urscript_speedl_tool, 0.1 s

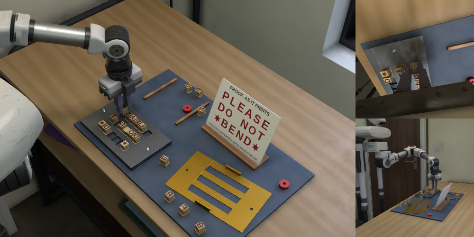R -153 982 1002, 0 100 0, 74 0 67, 16. Base. Camera 1036, 0 72 70, 100 0 0

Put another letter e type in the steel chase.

speedl(in_tool([0.001, 0.000, 0.016, 0.00, 0.00, 0.00]), a=5)
rq_move(255)
set_base([0.000, 0.000, 0.00])
